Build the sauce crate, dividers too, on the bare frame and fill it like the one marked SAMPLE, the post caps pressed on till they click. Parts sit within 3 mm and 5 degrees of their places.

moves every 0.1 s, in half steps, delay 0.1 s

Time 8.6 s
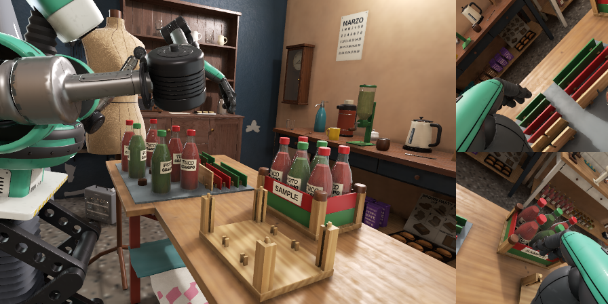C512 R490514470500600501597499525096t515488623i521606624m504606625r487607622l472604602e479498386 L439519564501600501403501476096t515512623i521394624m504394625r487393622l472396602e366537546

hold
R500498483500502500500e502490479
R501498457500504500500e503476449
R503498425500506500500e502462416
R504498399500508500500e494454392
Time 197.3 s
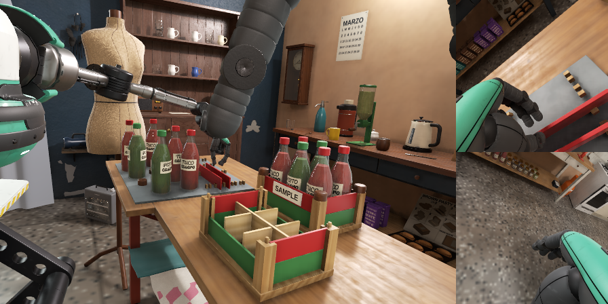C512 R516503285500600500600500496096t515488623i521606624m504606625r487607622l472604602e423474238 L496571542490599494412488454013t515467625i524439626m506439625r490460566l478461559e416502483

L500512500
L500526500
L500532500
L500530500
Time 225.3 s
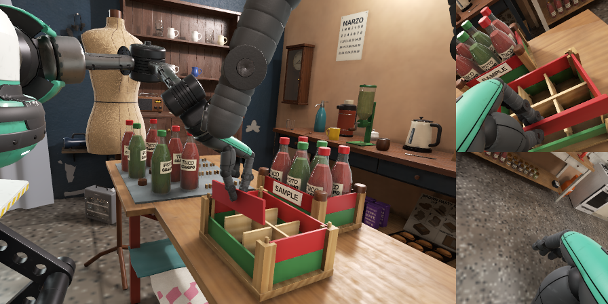C512 R516503285500600500600500496096t515488623i521606624m504606625r487607622l472604602e423474238 L510551398509599492420503440001t515463625i525448626m506445625r490457556l478458551e447487461

L501500498511498506500
L500500497509500505500
L500500500509498505500
L500500500511498506500
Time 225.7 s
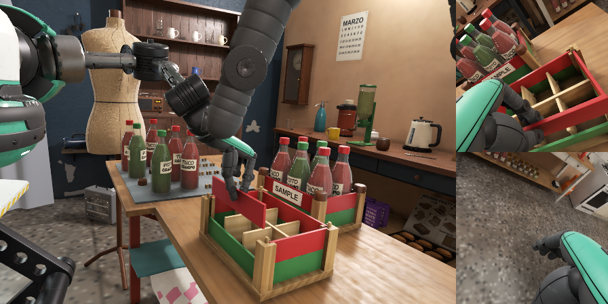C512 R516503285500600500600500496096t515488623i521606624m504606625r487607622l472604602e423474238 L510551399505600500420504439001t515463625i525448626m506445625r490457556l478458551e450486458

L501500498509498505500
L501500498508500503500
hold
hold
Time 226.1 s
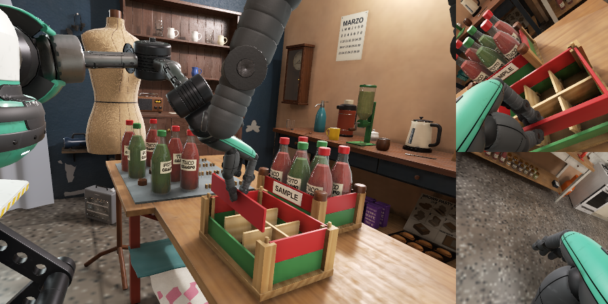C512 R516503285500600500600500496096t515488623i521606624m504606625r487607622l472604602e423474238 L510552398503600504420505440001t515463625i525448626m506445625r490457556l478458551e452486455

hold
L500498500503496500500
L500500497504494501500
L500502497506494499500
L500504497504496501500
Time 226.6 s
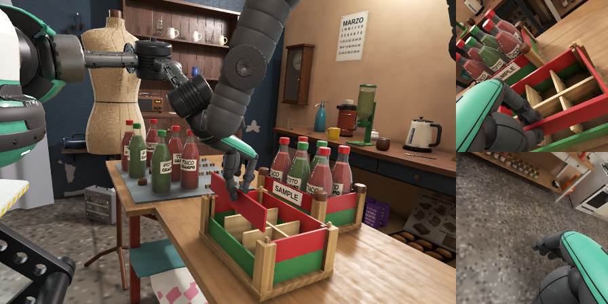C512 R516503285500600500600500496096t515488623i521606624m504606625r487607622l472604602e423474238 L510552398502600506422506437001t515463625i525448626m506445625r490457556l478458551e453486454

L498508499
L500512500502498501500
L500514500
L500512500
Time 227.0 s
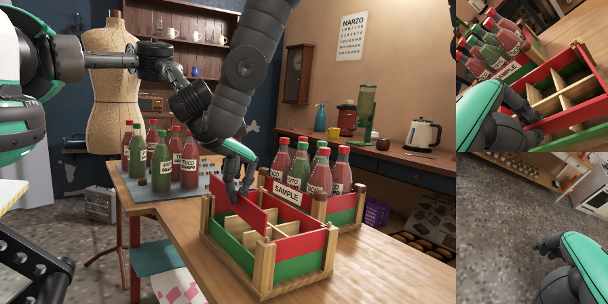C512 R516503285500600500600500496096t515488623i521606624m504606625r487607622l472604602e423474238 L510554398502600508423507436001t515463625i525448626m506445625r490457556l478458551e454487452

L500512500
L500512500e500500500
L500510500e500498500
L500508500e501500498
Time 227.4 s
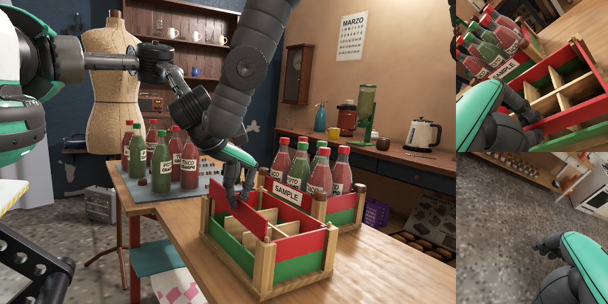C512 R516503285500600500600500496096t515488623i521606624m504606625r487607622l472604602e423474238 L510556398502600508423507436001t515463625i525448626m506445625r490457556l478458551e454487452

L498508499
L498506499498500499500
L500506500
L500506500497500498500
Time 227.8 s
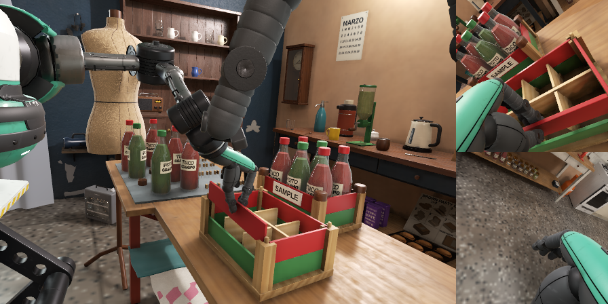C512 R516503285500600500600500496096t515488623i521606624m504606625r487607622l472604602e423474238 L510558398502600508423507436001t515463625i525448626m506445625r490457556l478458551e454488452

L499508502497500498500t500485495m499507497
L499510502495500496500
L498512503
L498512503496500499500
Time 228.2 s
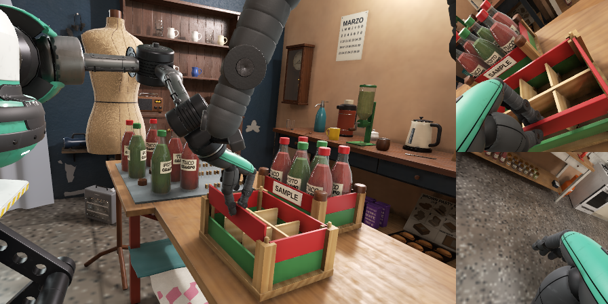C512 R516503285500600500600500496096t515488623i521606624m504606625r487607622l472604602e423474238 L510560398504600505424507436001t514463625i525448626m506445625r490457556l478458551e453490453

L499508502
L500502500498500499500
hold
hold
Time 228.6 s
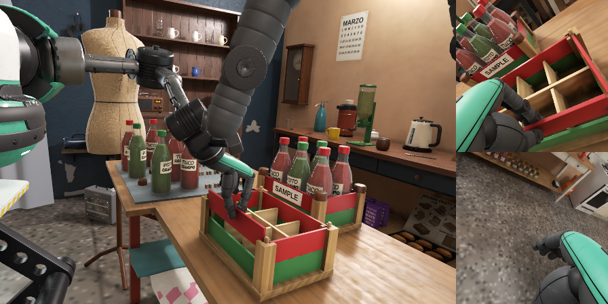C512 R516503285500600500600500496096t515488623i521606624m504606625r487607622l472604602e423474238 L510561399505600504424506436001t514463625i525448626m506445625r490457556l478458551e453490454

L500510500
L501520498
L501522498
L500516500t501489496i499503499m500505497
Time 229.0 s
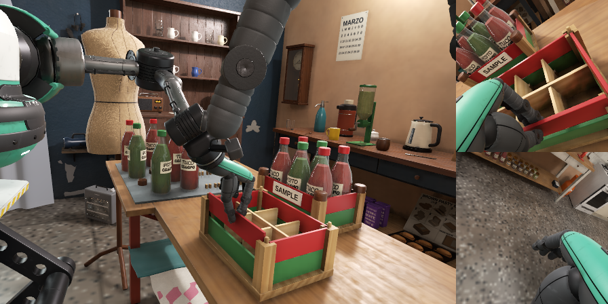C512 R516503285500600500600500496096t515488623i521606624m504606625r487607622l472604602e423474238 L511564398505600504424506436001t514463625i525448626m506445625r490457556l478458551e453492453

Lt501496499i500501500m500502499
Lt500501500i500499500m500499500
Lt500501500i500498500
Lt500501500i500497501m500498500
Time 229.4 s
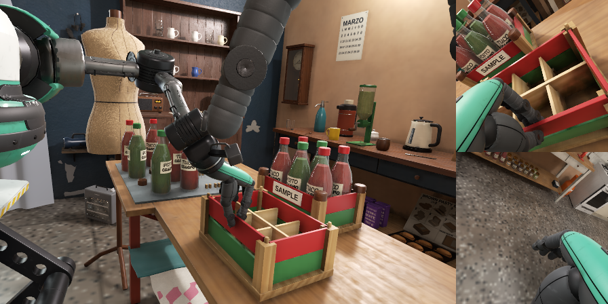C512 R516503285500600500600500496096t515488623i521606624m504606625r487607622l472604602e423474238 L511565399505600504424506436004t514465625i524448626m506443626r490457556l478458551e453493453

Lt500502500i501493502m500497500
L498500499t500505500i500496499m500494500r500501501l500501501
Li499492499m500496500r500500503l500500503
Lt501501500r500501504l500501504
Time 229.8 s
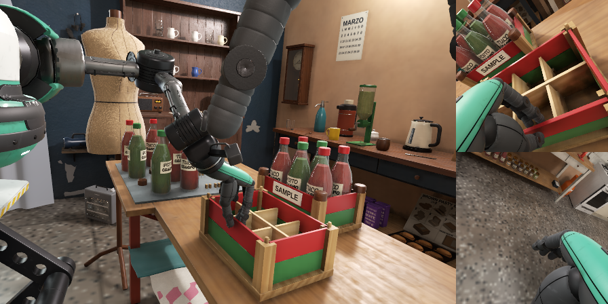C512 R516503285500600500600500496096t515488623i521606624m504606625r487607622l472604602e423474238 L510565398505600504424506436013t514469625i524444626m506438625r490458557l478459552e453493453

Li500495500r500501503l501503504
Lr500503504l501502504
Lm501500500r500502504l501501504
Lr500502503
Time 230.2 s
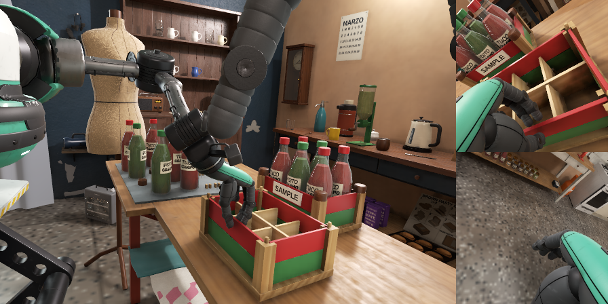C512 R516503285500600500600500496096t515488623i521606624m504606625r487607622l472604602e423474238 L510565398505600504424506436015t515468625i524438626m506438625r490460563l478461558e453493453

Lr500500502
Lr500500502
L500496500l500500501
L500476500e498482503
L498454503e494470508
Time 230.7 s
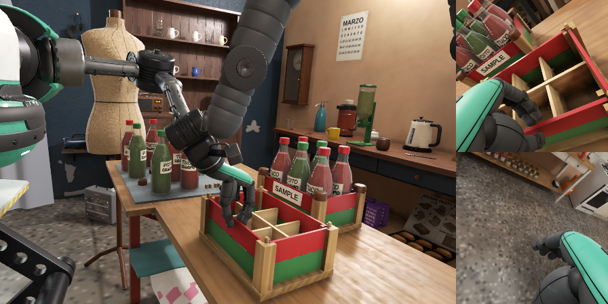C512 R516503285500600500600500496096t515488623i521606624m504606625r487607622l472604602e423474238 L510564398505600504424506436014t515468625i524438626m507438625r490460565l478461560e453492453

L490436515500504500500
L480434532500508500500t500501500i500499500m500499500
L465444557500516500500t500507500i500493500m500493500
L452458577500522500500t500512500i500488500m500488500e415474586
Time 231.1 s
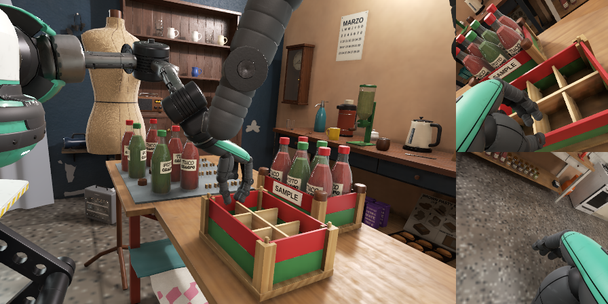C512 R516503285500600500600500496096t515488623i521606624m504606625r487607622l472604602e423474238 L505550406506600504419507442022t515472625i524435626m507434625r490460566l478461560e446485462

L444468591500524503500t500513500i500487500m500487500e395476588
L441470594500524503500
L443472592500526500500
L443474592500526500500
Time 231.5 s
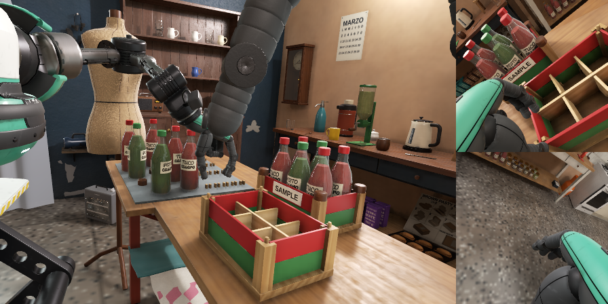C512 R516503285500600500600500496096t515488623i521606624m504606625r487607622l472604602e423474238 L493545426506600503409506458043t515482625i524424626m507424625r490460566l478461560e422482480

L443472592499526502500
L441472594500526503500
L441472594502526501500
L443472595500526500500
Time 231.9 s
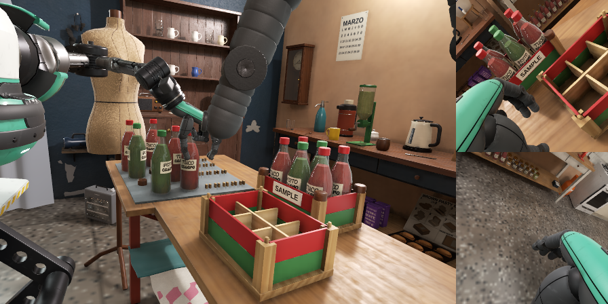C512 R516503285500600500600500496096t515488623i521606624m504606625r487607622l472604602e423474238 L482539445505600502403506476044t515482625i524424626m507424625r490460566l478461560e389488487

L443472595500524500500
L443472595500524500500e379550466
L441472594500526503500e402550463
L443472592500528503500
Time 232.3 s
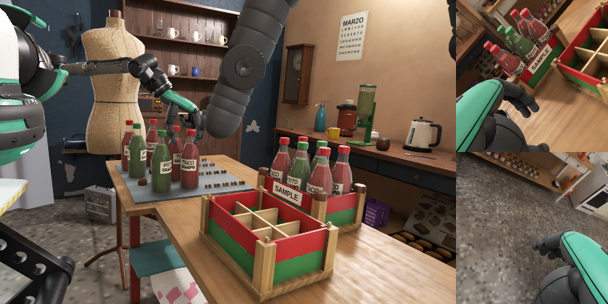C512 R516503285500600500600500496096t515488623i521606624m504606625r487607622l472604602e423474238 L470533464505600501400505493044t515482625i524424626m507423625r490460566l478461560e363498482

L444472594502528501500
L441474594502526501500
L441472594499526502500
L443472592499526502500e484516488
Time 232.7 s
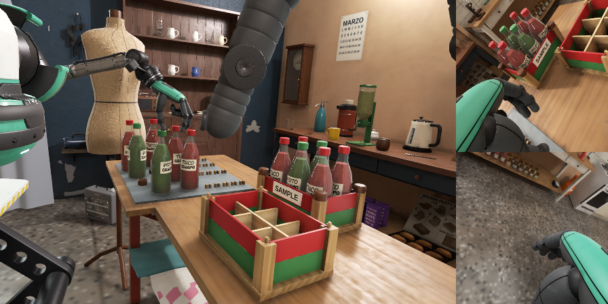C512 R516503285500600500600500496096t515488623i521606624m504606625r487607622l472604602e423474238 L458528483505600499401505512044t515482625i524424626m507423625r490460566l478461560e353503476

L445478592502526501500e497516495
L449488584502524501500
L464508558502516501500
L482528529500508503500
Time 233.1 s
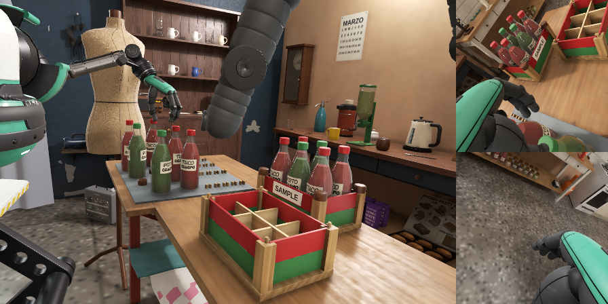C512 R516503285500600500600500496096t515488623i521606624m504606625r487607622l472604602e423474238 L449527498505600499404505526044t515482625i524424626m507423625r490460566l478461560e352505475

L494526511500504503500
hold
hold
hold
L500514500
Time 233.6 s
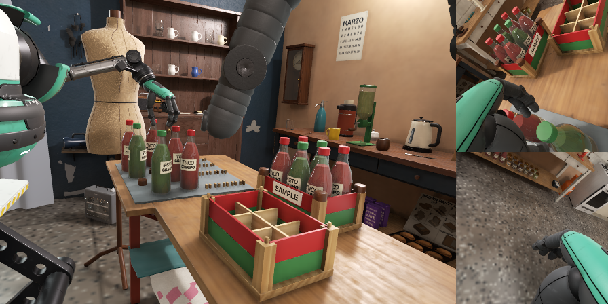C512 R516503285500600500600500496096t515488623i521606624m504606625r487607622l472604602e423474238 L448530498504600499404504527044t515482625i524424626m507423625r490460566l478461560e352505475

L500528500
L500534500
L500532500
L500530500
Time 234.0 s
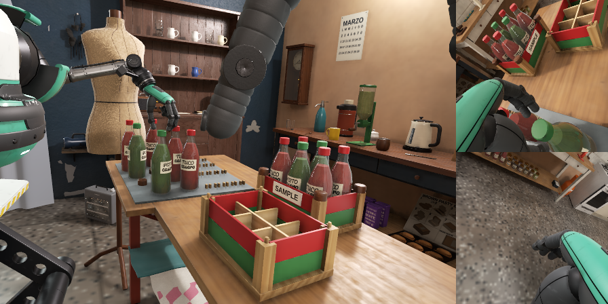C512 R516503285500600500600500496096t515488623i521606624m504606625r487607622l472604602e423474238 L449535498504600499404504527044t515482625i524424626m507423625r490460566l478461560e351506474

L500528500
L500524500e498512496
L500520500e500510497
hold
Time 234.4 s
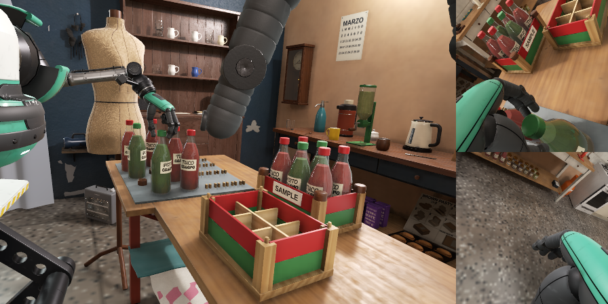C512 R516503285500600500600500496096t515488623i521606624m504606625r487607622l472604602e423474238 L449541498504600499404504527044t515482625i524424626m507423625r490460566l478461560e350507473

L498504499
hold
Lt500492500i500507500m500506500
Lt500486500i500513500m500512500
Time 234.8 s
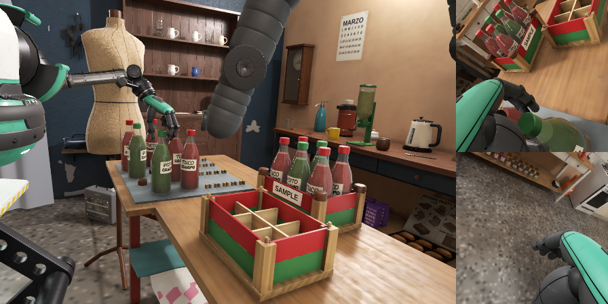C512 R516503285500600500600500496096t515488623i521606624m504606625r487607622l472604602e423474238 L449542498504600499404504527043t515482625i524424626m507424625r490460566l478461560e350507473

Lt500487500i500514500m500512500
Lt500493499i500507499m500506499
Lt501497499
Lt502484495i498509497m499507497r500499499l501500499
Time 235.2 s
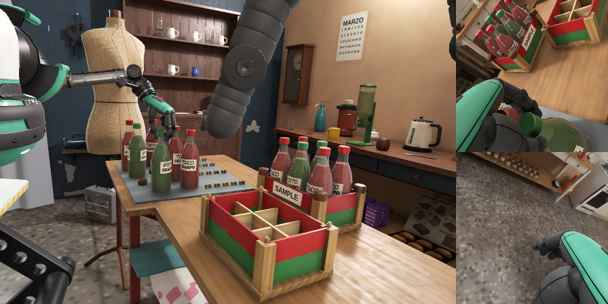C512 R516503285500600500600500496096t515488623i521606624m504606625r487607622l472604602e423474238 L449542498504600499404504527024t515473625i525434626m507434625r490460566l478461560e350507473

Lt503471489i497516495m499513495r500500497l501500497
Lt505460481i496522492m499519492
Lr500500497l501500497
Lr500500497l501499497
Lt505464483m499518492
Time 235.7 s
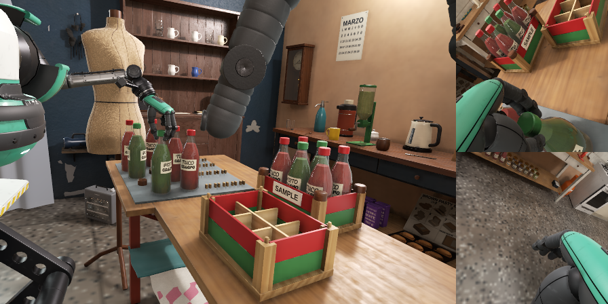C512 R516503285500600500600500496096t515488623i521606624m504606625r487607622l472604602e423474238 L449542498504600499404504527020t514470624i524435626m506435625r490460562l479461556e350507473

Lt505466485i497520493m499517493r500500497l500500498
Lt504469487i497519493m499515493r500499497l500500498
L502494501t504473489i497517494m500513494l500500498
L502488501t503475491i497516495m500512495r500499498l500499498
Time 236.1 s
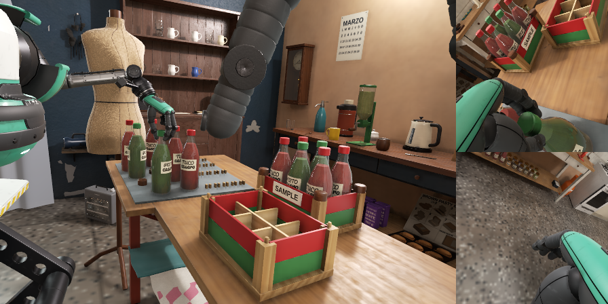C512 R516503285500600500600500496096t515488623i521606624m504606625r487607622l472604602e423474238 L449542498504600499404504527020t514470624i524435626m506435625r490460558l479460553e350507473

L505474497500498500500t503476491i498515495r500499498
L509460489501496498500l500499499
L519448479501494498500t502476492m499511496r499499499l500499499
L529436469500490500500r499498499
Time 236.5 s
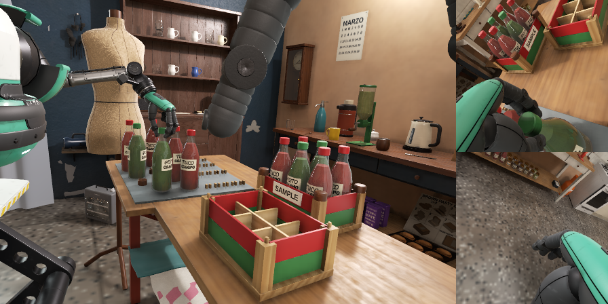C512 R516503285500600500600500496096t515488623i521606624m504606625r487607622l472604602e423474238 L450537497505600499403505525020t515471624i525435626m506435625r490459556l478459552e351506474

L542432457500486500500t503474491m500512495l500499499
L553436445500482500500
L565444437500480500500
L571448429500476500500t503475491m499511495
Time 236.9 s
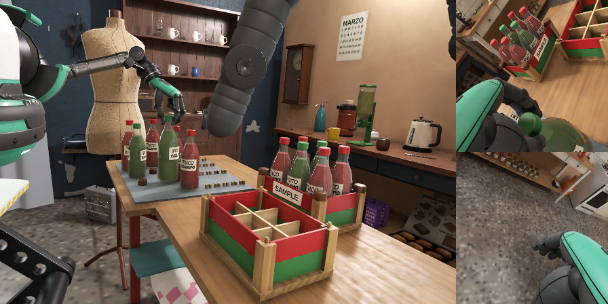C512 R516503285500600500600500496096t515488623i521606624m504606625r487607622l472604602e423474238 L459525488504600500401504515020t515471625i525436626m507435625r490457556l478458551e357501478

L574452426500474500500
L575454424500474497500
L577456425500474497500
L578460424501474498500
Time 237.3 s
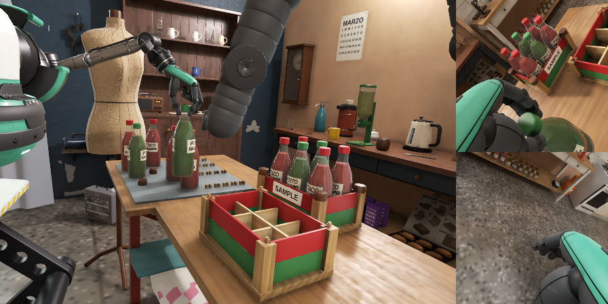C512 R516503285500600500600500496096t515488623i521606624m504606625r487607622l472604602e423474238 L474516473504600500400504497020t515471625i525436626m506435625r490457556l478458551e371493485

L578464424500474500500
L579468422500474500500e605442509
L579470422498472499500e608436498
L579472422501472498500e611438488
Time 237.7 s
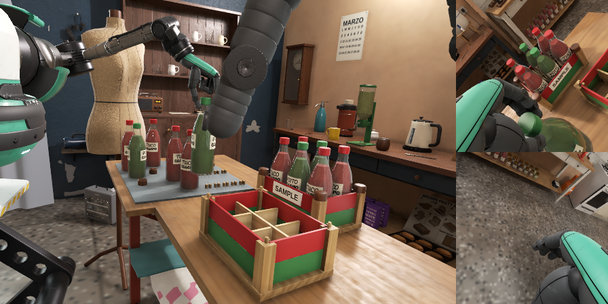C512 R516503285500600500600500496096t515488623i521606624m504606625r487607622l472604602e423474238 L491510458504600501402504479020t515471625i525436626m506435625r490457556l478458551e393481487

L579478419501472498500e617440475
L579482419501472498500e618448463
L580486421500472497500e616450449
L580490421498474499500e612456438
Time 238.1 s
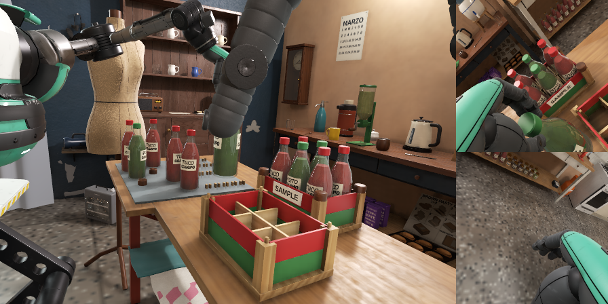C512 R516503285500600500600500496096t515488623i521606624m504606625r487607622l472604602e423474238 L507506441504600502409504460020t515471625i525436626m506435625r490457556l478458551e417470479

L580492421500474500500e610466428
L577498421501474498500e602476422
L570506428501476498500t502474490i496515495m500512495e590486421
L561510439501478498500e574492426
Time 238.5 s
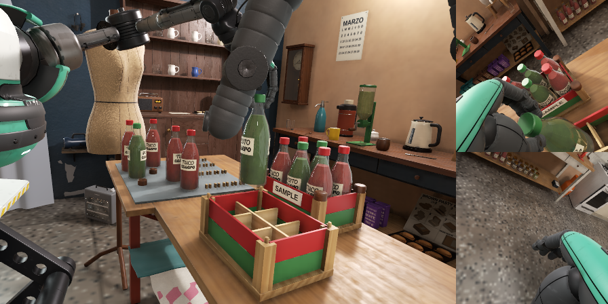C512 R516503285500600500600500496096t515488623i521606624m504606625r487607622l472604602e423474238 L525507423503600502419504442020t515471625i525436626m506435625r490457556l478458551e438464463

L547516453500482497500e555498439
L534518466500488497500
L519518479500494500500
L507512491500496500500t502473490
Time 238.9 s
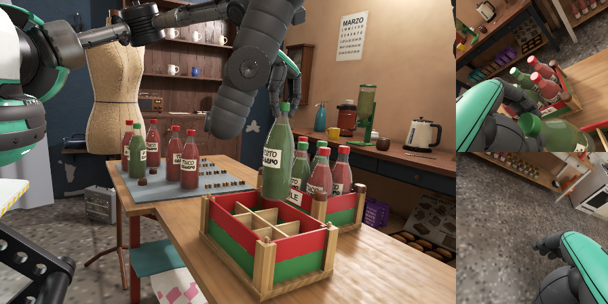C512 R516503285500600500600500496096t515488623i521606624m504606625r487607622l472604602e423474238 L533511415503600503425504434020t515471624i524436626m506435625r490457556l478458551e447465453

L502504497
hold
L497496500
hold
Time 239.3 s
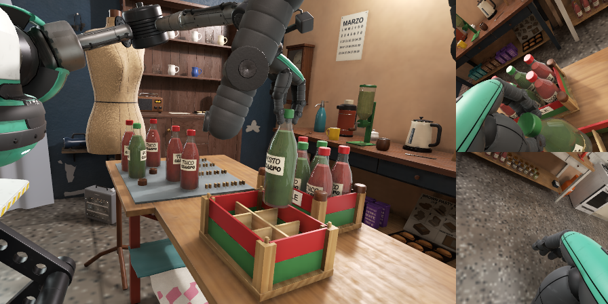C512 R516503285500600500600500496096t515488623i521606624m504606625r487607622l472604602e423474238 L534513415503600502426504433020t514471624i524436626m505435625r490457556l478458551e448466452

hold
hold
hold
hold
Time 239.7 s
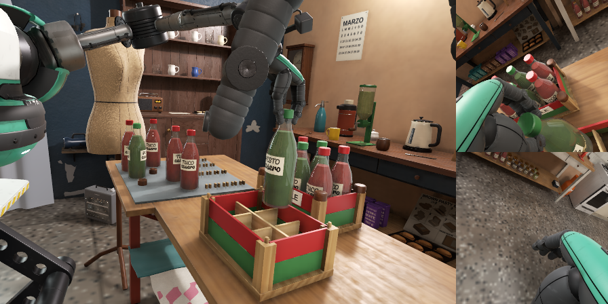C512 R516503285500600500600500496096t515488623i521606624m504606625r487607622l472604602e423474238 L534513415503600502425504433020t514471624i524436626m505435625r490457556l478458551e448466453

hold
L498498499
L498500499
L500504497
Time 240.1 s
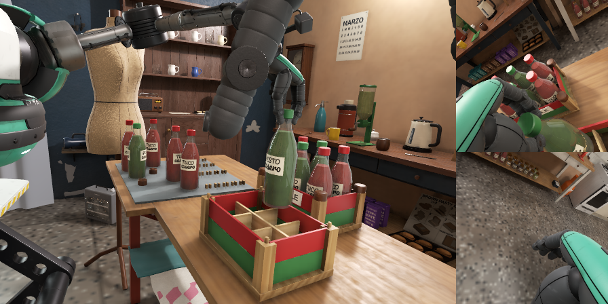C512 R516503285500600500600500496096t515488623i521606624m504606625r487607622l472604602e423474238 L534513415503600502425504433020t514471624i524436626m505435625r490457556l478458551e448466453

L500504497
L500506497
L498508499
L498512499
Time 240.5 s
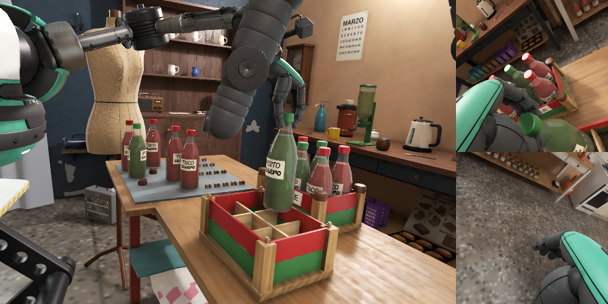C512 R516503285500600500600500496096t515488623i521606624m504606625r487607622l472604602e423474238 L534516415503600502425504433020t514471624i524436626m505435625r490457556l478458551e448467452

L497514500
L498516499
L500518500
L498518499t501474491
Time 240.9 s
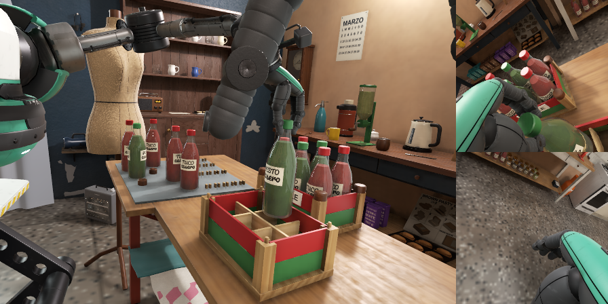C512 R516503285500600500600500496096t515488623i521606624m504606625r487607622l472604602e423474238 L534520415503600503425504433020t514471624i524436626m505435625r490457556l478458551e449469453

L498514499
L497506500
hold
hold
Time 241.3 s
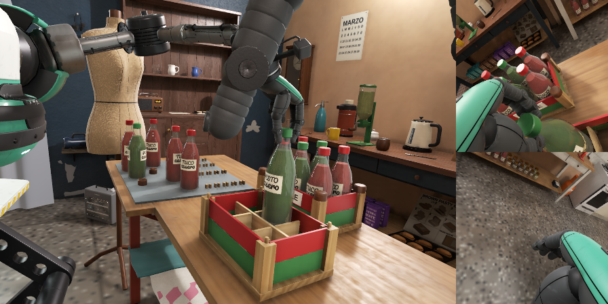C512 R516503285500600500600500496096t515488623i521606624m504606625r487607622l472604602e423474238 L534523415503600503425504433020t513471625i524436626m505435625r490457556l478458551e449471453

L498494499
L498496499t503475491i498514495m501511495
L498510499e502500497
L498526499e504506498
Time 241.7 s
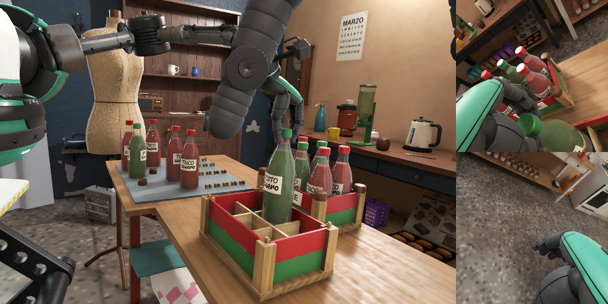C512 R516503285500600500600500496096t515488623i521606624m504606625r487607622l472604602e423474238 L534523415504600502425504433020t513471625i524436626m506435625r490457556l478458551e449471453

L497538500e503514502
L500540500e504514501
L499540502
L500532500
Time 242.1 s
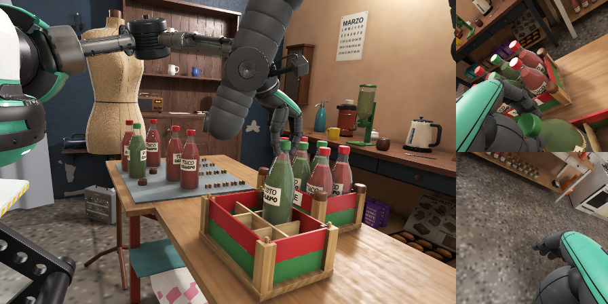C512 R516503285500600500600500496096t515488623i521606624m504606625r487607622l472604602e423474238 L534532415503600503425504433020t513471625i524436625m507435625r490457556l478458551e450474453

L498524499
L498516499
L497510500
L497510500t503481494i498511497m499509497
